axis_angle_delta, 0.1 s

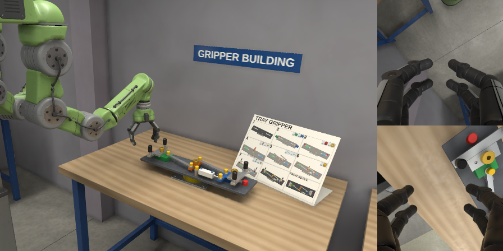R 492 -219 1032, 2 0 -100, 85 -52 1, 80, tips 18 -48 147, 18 48 147, -18 48 147, -18 -48 147. L 425 402 1011, 0 0 -100, -83 55 0, 23, tips 19 19 146, 18 -19 146, -18 -19 146, -18 18 146. Base. Camera -465 -1075 1534, 80 52 -32, 55 -83 4

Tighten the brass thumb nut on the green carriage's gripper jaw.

right position: -2.6 0.2 -0.1; rotation: 0.01 1.00 -0.03 1.0; gripper: 8.0; thumb: 0.0 0.0 0.0; index: 0.0 0.0 0.0; middle: 0.0 0.0 0.0; ring: 0.0 0.0 0.0
left position: 0.0 0.0 0.0; gripper: 2.3; thumb: 0.0 0.0 0.0; index: 0.0 -0.1 0.0; middle: 0.0 0.0 0.0; ring: 0.0 0.0 0.0
base: 0.0 0.0 0.0
